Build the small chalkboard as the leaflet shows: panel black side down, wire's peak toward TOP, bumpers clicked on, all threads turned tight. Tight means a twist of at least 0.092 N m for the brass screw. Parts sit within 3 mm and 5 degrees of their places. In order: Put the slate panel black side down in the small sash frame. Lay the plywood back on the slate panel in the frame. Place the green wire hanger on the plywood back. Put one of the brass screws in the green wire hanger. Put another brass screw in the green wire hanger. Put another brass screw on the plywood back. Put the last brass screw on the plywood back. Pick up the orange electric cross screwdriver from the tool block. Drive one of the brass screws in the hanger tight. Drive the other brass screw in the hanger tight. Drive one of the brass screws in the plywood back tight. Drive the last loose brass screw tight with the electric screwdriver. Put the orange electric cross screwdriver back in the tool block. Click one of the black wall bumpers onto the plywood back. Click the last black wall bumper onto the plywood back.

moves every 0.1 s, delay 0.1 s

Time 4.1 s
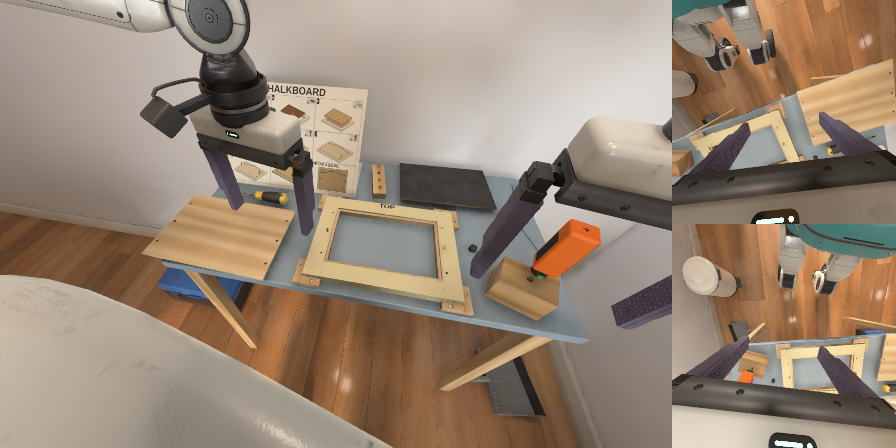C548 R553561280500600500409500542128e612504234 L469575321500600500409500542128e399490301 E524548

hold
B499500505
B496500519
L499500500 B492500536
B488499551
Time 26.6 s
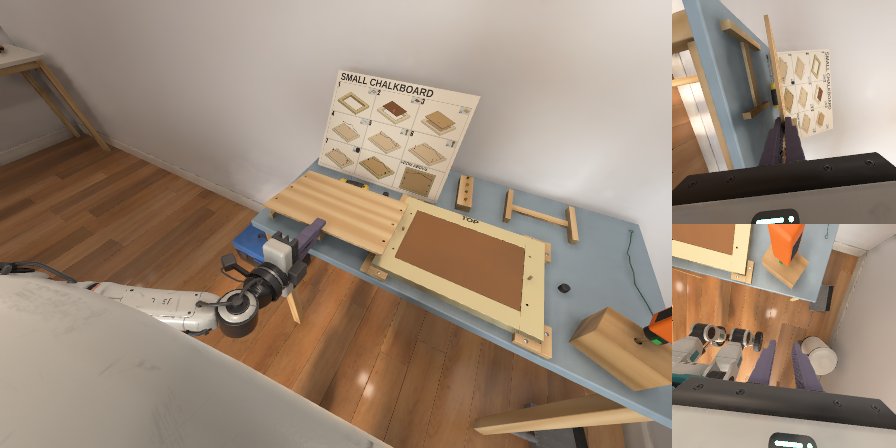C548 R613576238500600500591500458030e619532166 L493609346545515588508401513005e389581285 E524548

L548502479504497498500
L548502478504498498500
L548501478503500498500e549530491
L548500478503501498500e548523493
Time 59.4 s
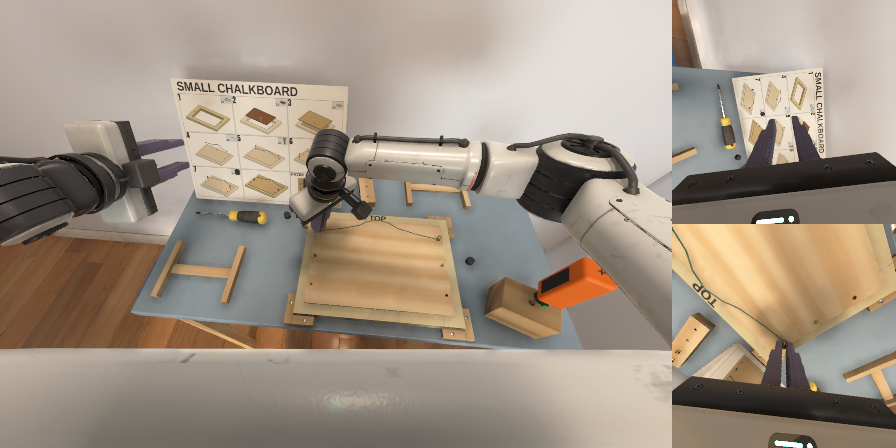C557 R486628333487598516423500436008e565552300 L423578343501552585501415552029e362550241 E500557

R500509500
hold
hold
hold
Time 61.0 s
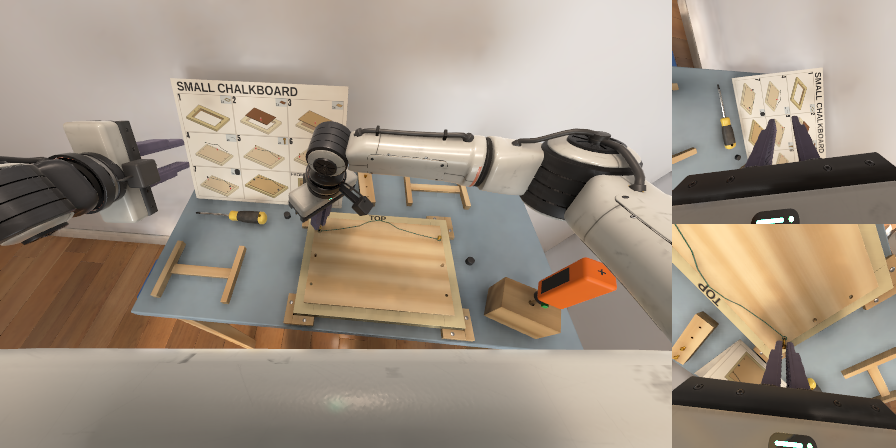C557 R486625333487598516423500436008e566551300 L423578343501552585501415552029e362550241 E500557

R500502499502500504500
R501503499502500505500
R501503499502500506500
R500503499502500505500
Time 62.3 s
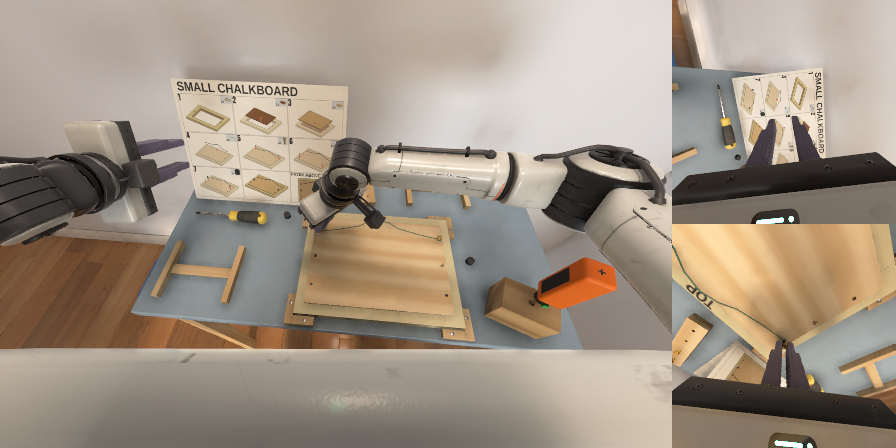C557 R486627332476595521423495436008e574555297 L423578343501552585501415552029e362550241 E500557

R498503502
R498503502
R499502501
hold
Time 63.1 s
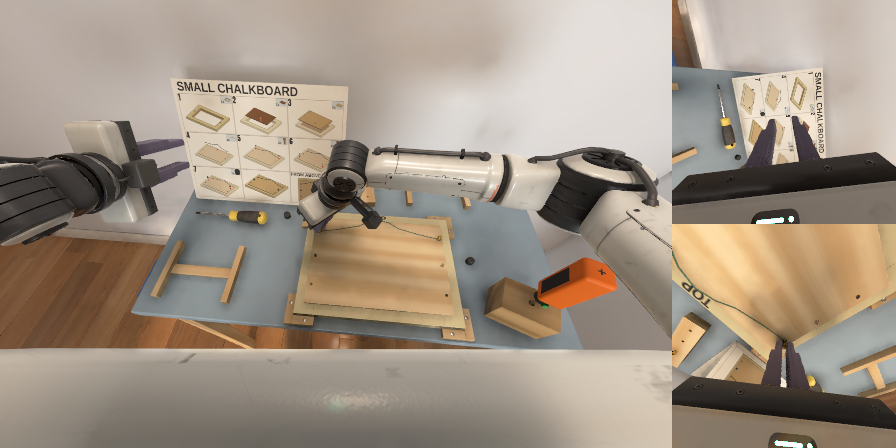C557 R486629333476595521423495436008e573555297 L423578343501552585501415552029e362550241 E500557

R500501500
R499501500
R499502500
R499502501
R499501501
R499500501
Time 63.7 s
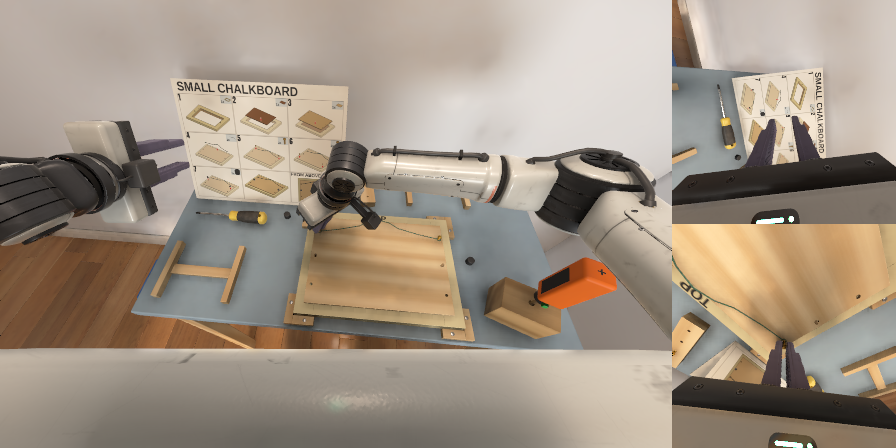C557 R485629333477595520423495436008e572556297 L423578343501552585501415552029e362550241 E500557

R499501500
hold
R500502500
R500503500
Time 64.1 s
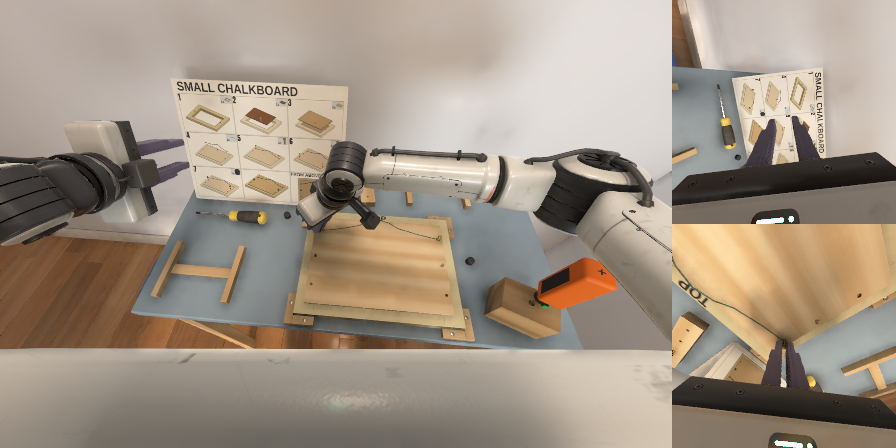C557 R485630333476595521423495436008e572556297 L423578343501552585501415552029e362550241 E500557

R500503500
R500503500
hold
hold
R501502500499500500510
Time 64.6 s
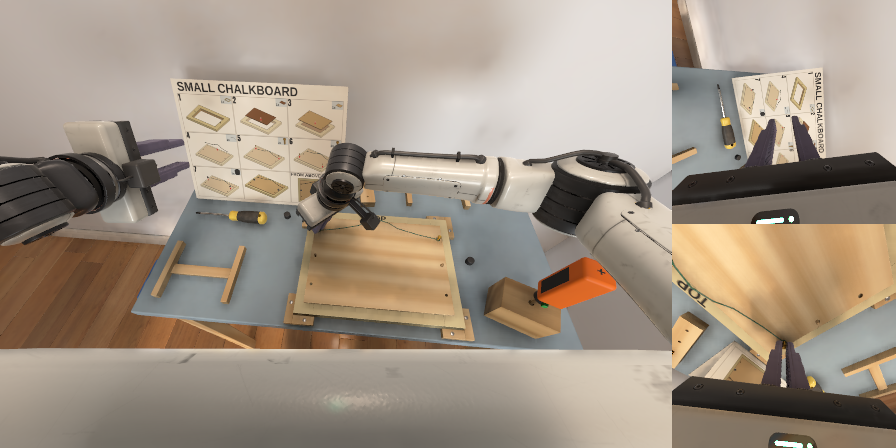C557 R485630334476595521423495436008e572556297 L423578343501552585501415552029e362550241 E500557

R501500500499500500509
R502493501
R505486504500500500503e505489503
R515486511501499500500
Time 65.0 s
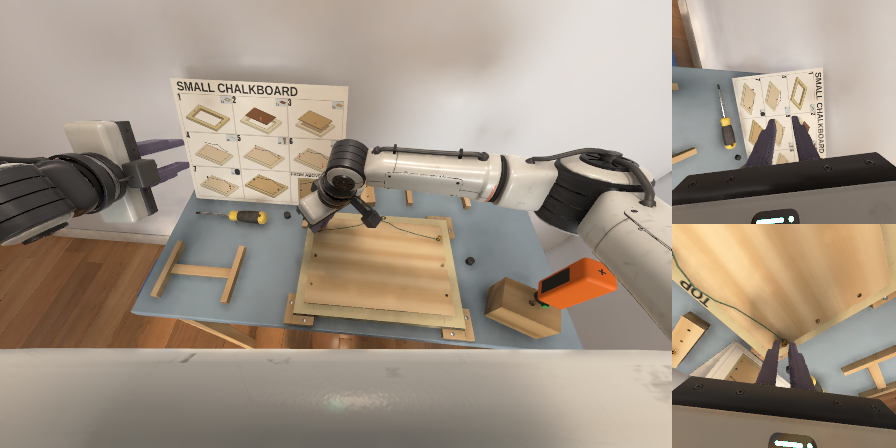C557 R486627334476595520423494436017e573554298 L423578343501552585501415552029e362550241 E500557

R526490520
R534493529500497500500
R537495536501496500500
R536497541501497499500
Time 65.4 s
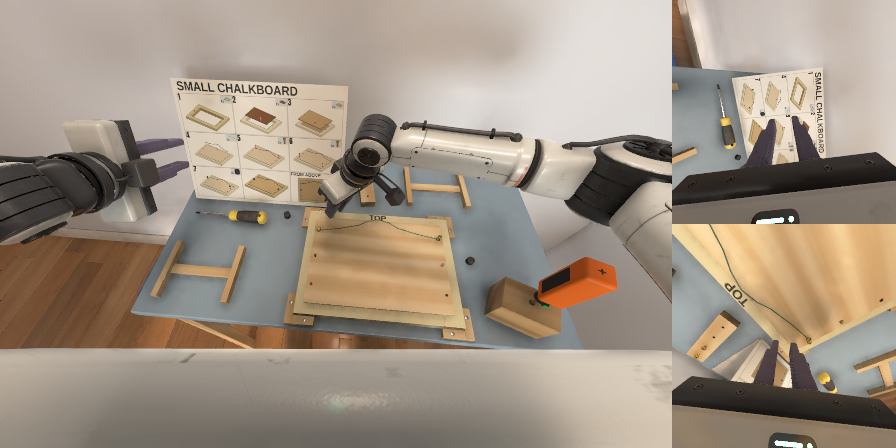C557 R499624346475595520426495433021e581551296 L423578343501552585501415552029e362550241 E500557

R534498544501499498500
R532498546502501498500
R528498548502503498500e489494505
R522499547501504498500e479494508
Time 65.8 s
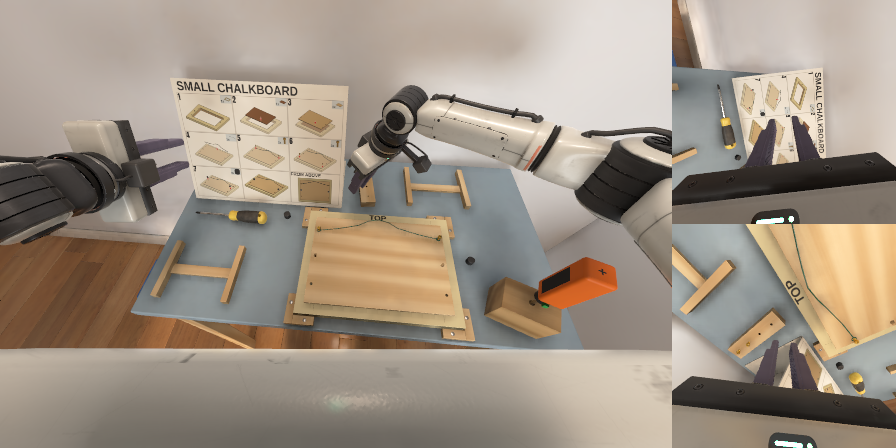C557 R514623366478595522425498434021e580549297 L423578343501552585501415552029e362550241 E500557

R515500543501503498500e472497508
R509505532501502499500e474500506
R504509520
R501513510
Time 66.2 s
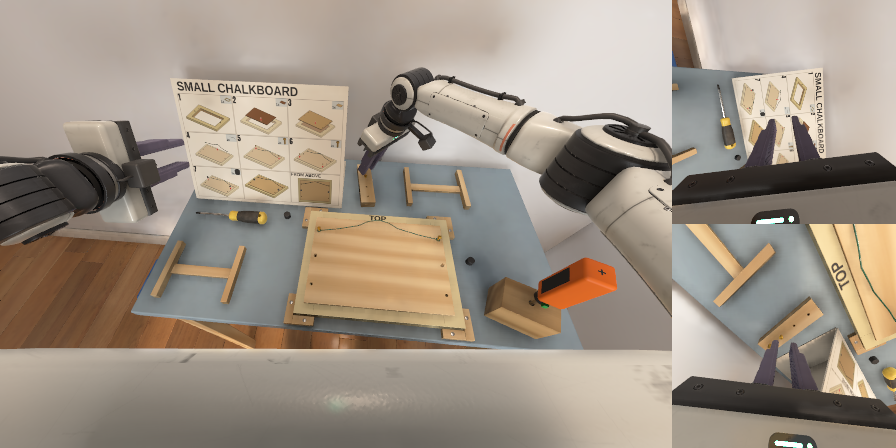C557 R519625380480595522423499436021e569549300 L423578343501552585501415552029e362550241 E500557

R500515503
R500511501
hold
R499501500
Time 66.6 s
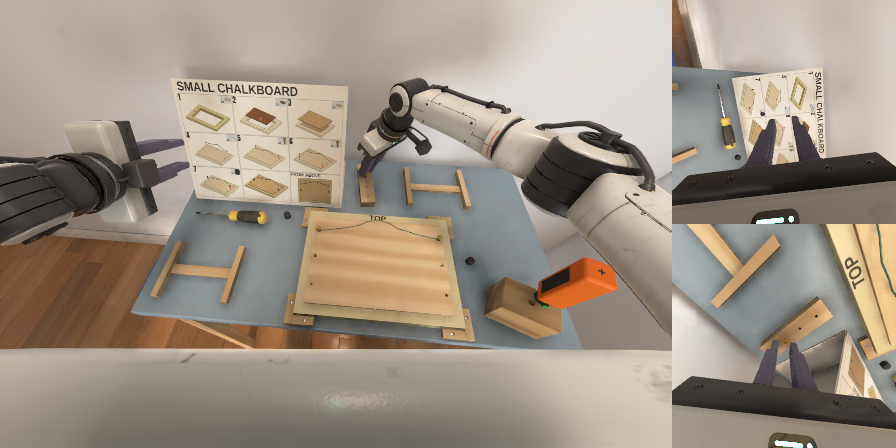C557 R519629381480595523423499436021e567551300 L423578343501552585501415552029e362550241 E500557

hold
hold
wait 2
R500504499501500499500
R500507498
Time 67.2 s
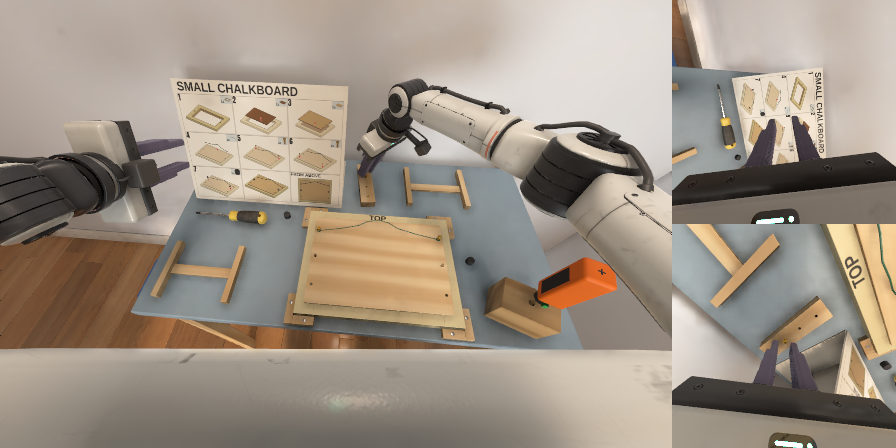C557 R518630381481595524423500436021e567551300 L423578343501552585501415552029e362550241 E500557

R500507498
R501505500500501500479
R500503500
R499501500
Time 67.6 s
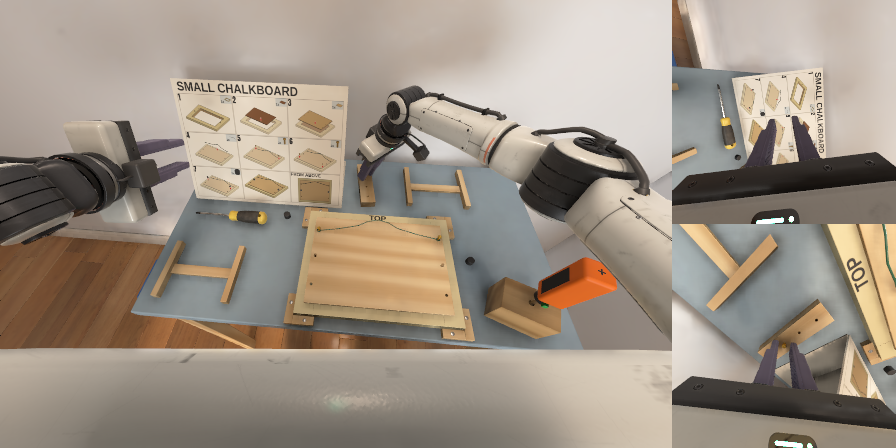C557 R519632380481595524423501437021e567552300 L423578343501552585501415552029e362550241 E500557

hold
R500500500
hold
R500499500
R500491500
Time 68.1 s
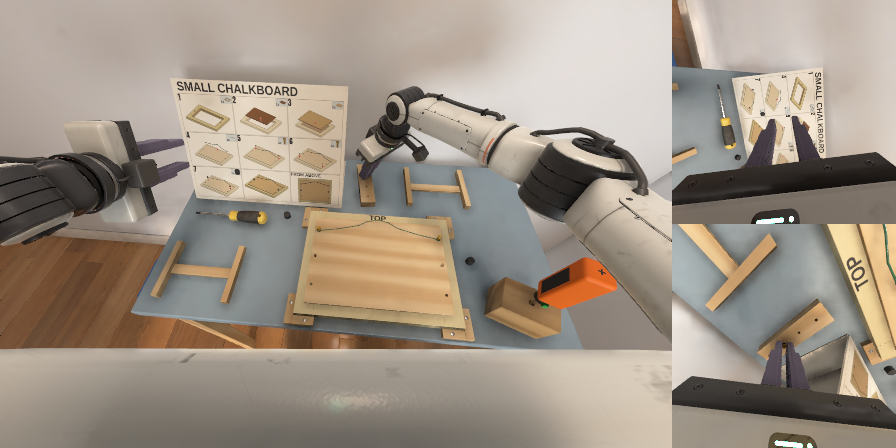C557 R518632380481595524423501437008e567552300 L423578343501552585501415552029e362550241 E500557

R501484498500499500500
R505484491500496500500
R510489481500493500500
R515493468501488500500
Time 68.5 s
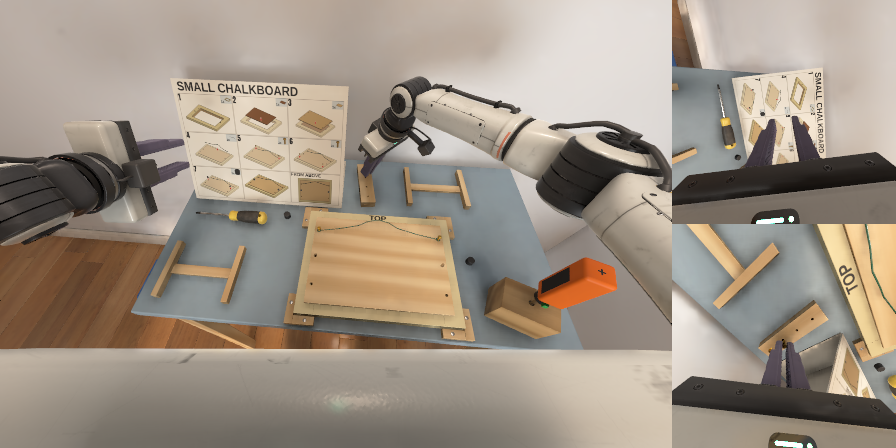C557 R520626376480595524426501432008e575550298 L423578343501552585501415552029e362550241 E500557

R520496456501483500500e554498481
R523498449501476500500e554496477
R523498446501470499500e549495474
R521499448501467498500
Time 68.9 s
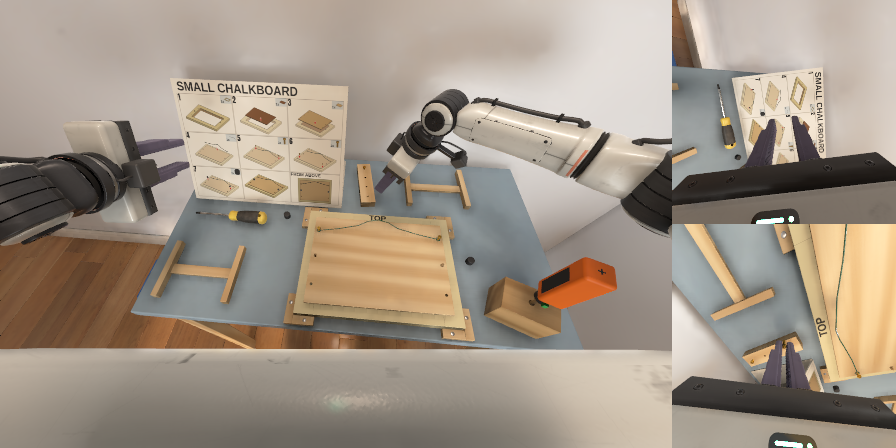C557 R529624355474595519453505412008e598548289 L423578343501552585501415552029e362550241 E500557

R519498452501466498500
R517498456500465498500
R517497458499465498500
R517497459498466498500
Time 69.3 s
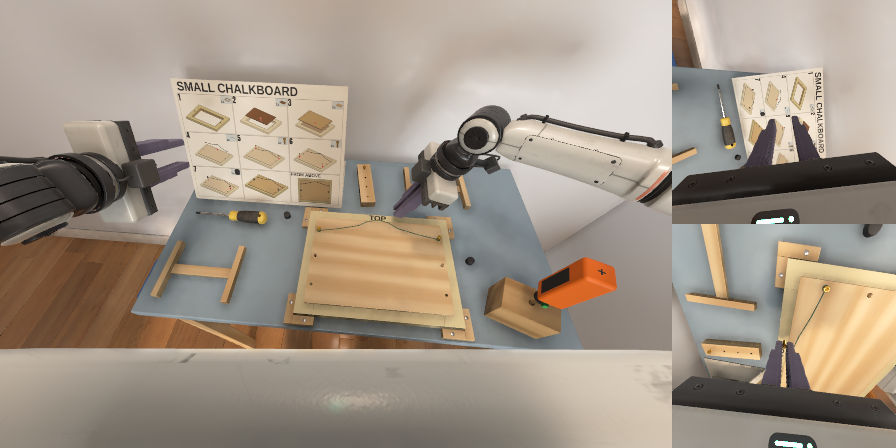C557 R537623336470595506502507400008e610547280 L423578343501552585501415552029e362550241 E500557

R518497458498466498500
R519496456497466498500e514492487
R521495453497466499500e514491486
R523494449497468499500e517491481
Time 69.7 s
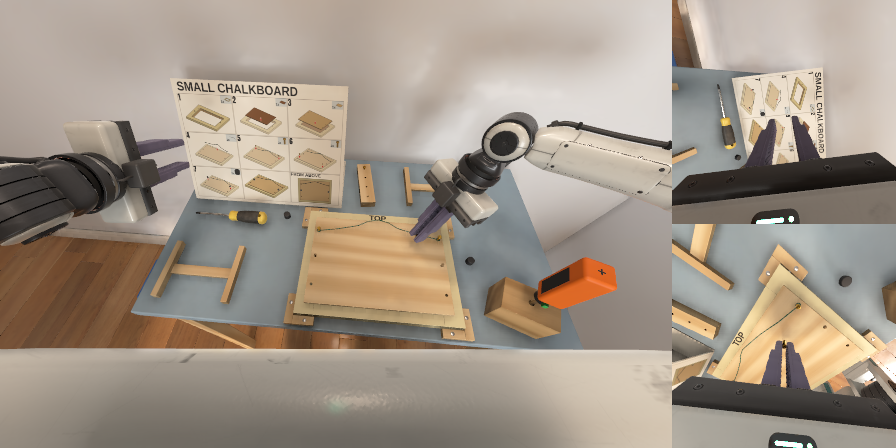C557 R545622316474596488551503414008e616544273 L423578343501552585501415552029e362550241 E500557

R524494446496471500500
R522495449497477500500
R518498457498483500500
R513503470498489500500
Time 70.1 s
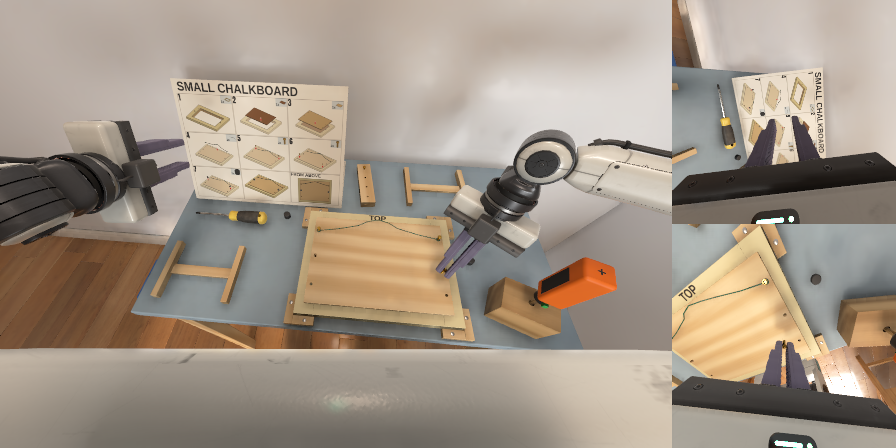C557 R554620295481595477578501437008e624541262 L423578343501552585501415552029e362550241 E500557

R508508483498493500500
R503512492
R501513498
R500510500
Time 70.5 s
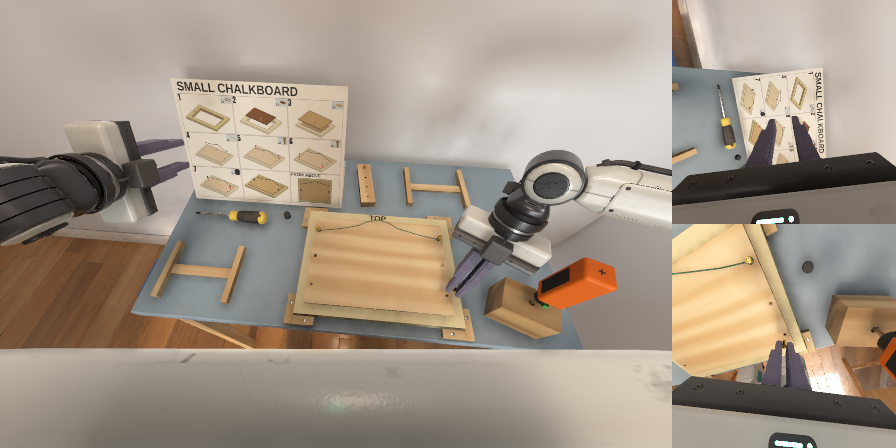C557 R556624290482595474582500442008e625543260 L423578343501552585501415552029e362550241 E500557

R500505501
hold
R500500500
hold
hold
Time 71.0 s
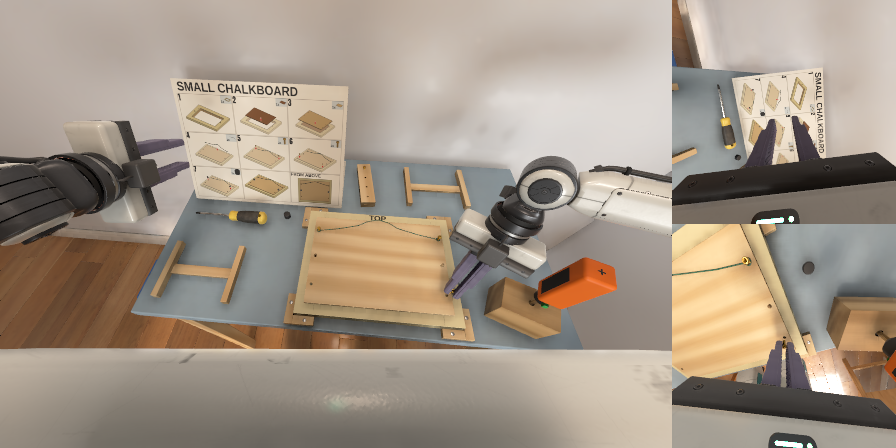C557 R557625290482595475581500442008e625543260 L423578343501552585501415552029e362550241 E500557

hold
R500503500
R500506500
R499506500
R499505500
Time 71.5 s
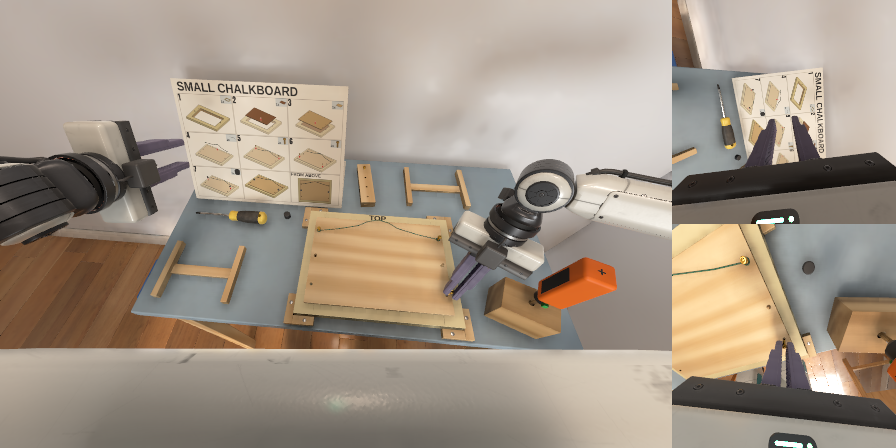C557 R556627290482595474581500442008e624544261 L423578343501552585501415552029e362550241 E500557

R500505500
R501504500
R501503500
R500502500
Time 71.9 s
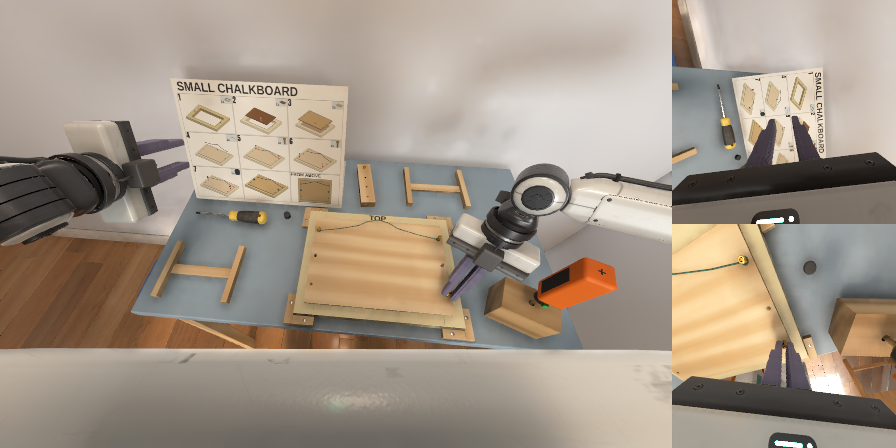C557 R556629290482595474582500442008e624544261 L423578343501552585501415552029e362550241 E500557

hold
R500501500
hold
R500500500
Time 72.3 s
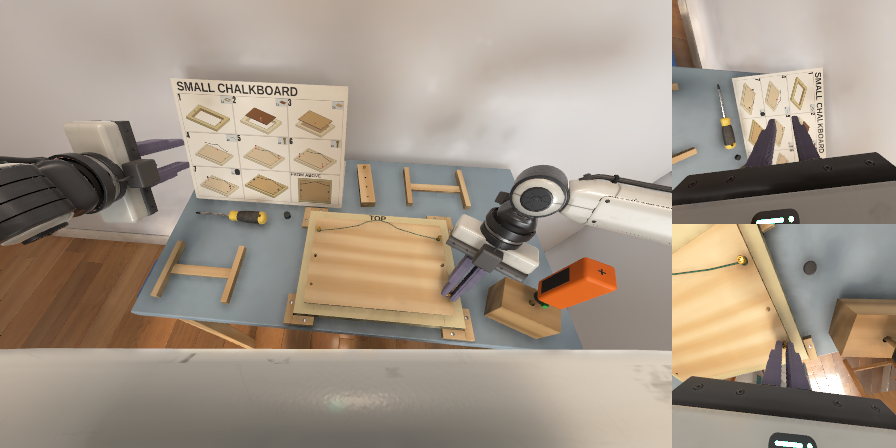C557 R556629290482595475581500442008e624545261 L423578343501552585501415552029e362550241 E500557

R500500500
R500502500
R500505501501500500510
R500504501500500500509
R500501500500500500500
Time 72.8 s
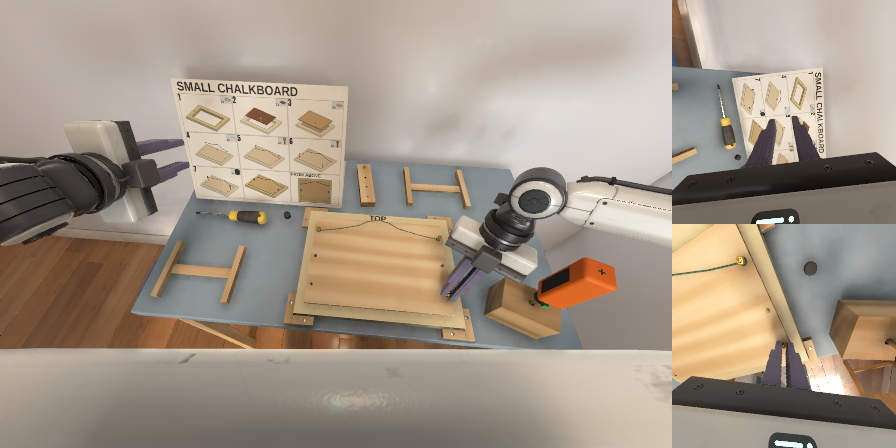C557 R556630290482595475582500442008e624545261 L423578343501552585501415552029e362550241 E500557

hold
R500499500
R500493501500501500500
R498488505500502500500
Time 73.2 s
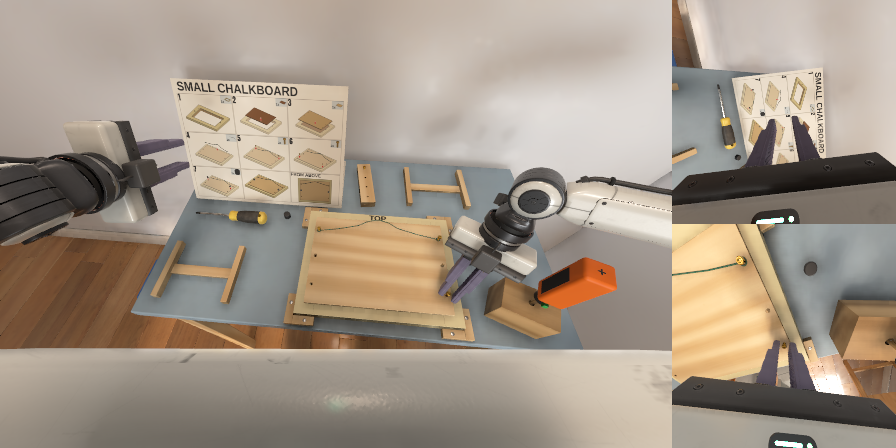C557 R556629290482595475581500442017e624545261 L423578343501552585501415552029e362550241 E500557

R493489515500504500500
R489493527500507501504
R484496539499512501500e485501524
R479498549499517502500e480502529
